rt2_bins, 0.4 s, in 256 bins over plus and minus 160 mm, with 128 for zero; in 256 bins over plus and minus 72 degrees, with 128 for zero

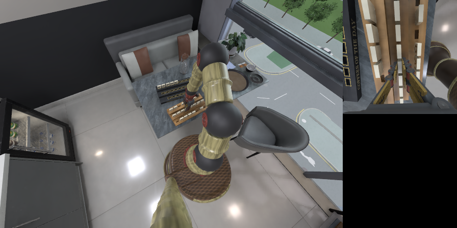R 483 -130 62, -1 0 -100, -98 -20 0, 11. Base. Camera 36 170 1017, 41 -14 -90, -31 -95 0

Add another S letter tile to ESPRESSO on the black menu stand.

0 129 128 132 128 128 128 239 128 128 128
